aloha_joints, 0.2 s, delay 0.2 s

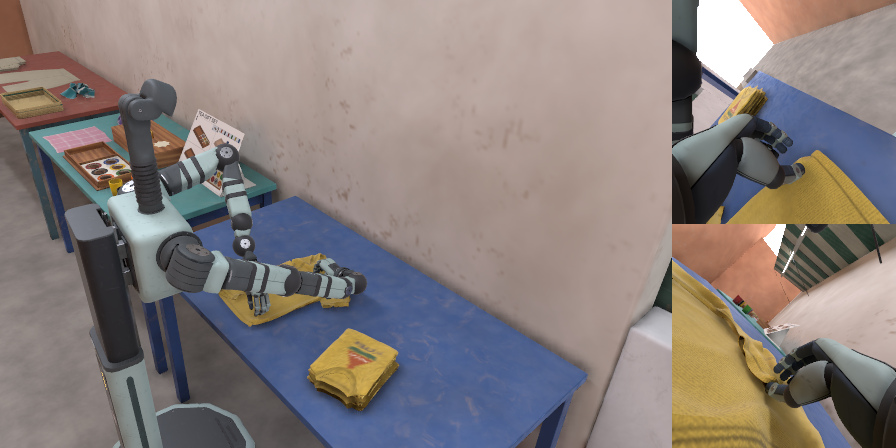R joints 63 5 74 13 -16 -79 -99, 571 -8 26, -9 64 -76, 1 77 64, 14, tips 13 26 104, 18 53 105, 3 53 105, -10 53 102. L joints 107 6 47 121 5 10 -75, 287 -92 56, -12 -8 -99, -4 100 -7, 26, tips 12 -20 104, 18 -58 105, 4 -58 105, -11 -59 102. Torso joints 734. Base. Camera -253 -1327 1151, 48 71 -51, 83 -55 2
[1.860, 0.103, 0.819, 2.105, 0.081, 0.179, -1.311, 0.32, 0.012, -0.020, 0.104, 0.018, -0.058, 0.105, 0.004, -0.058, 0.105, -0.011, -0.059, 0.102, 1.101, 0.089, 1.288, 0.233, -0.272, -1.373, -1.722, 0.17, 0.013, 0.026, 0.104, 0.018, 0.053, 0.105, 0.003, 0.053, 0.105, -0.010, 0.053, 0.102, 0.734, 0.000, 0.000, 0.000]

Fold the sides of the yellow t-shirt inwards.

[1.897, 0.180, 0.788, 2.174, 0.067, 0.181, -1.335, 0.32, 0.012, -0.020, 0.104, 0.017, -0.059, 0.105, 0.004, -0.058, 0.105, -0.011, -0.059, 0.102, 1.220, 0.240, 1.087, 0.550, -0.479, -1.177, -1.499, 0.17, 0.013, 0.026, 0.104, 0.018, 0.053, 0.105, 0.003, 0.053, 0.105, -0.011, 0.053, 0.102, 0.735, 0.000, 0.000, 0.000]
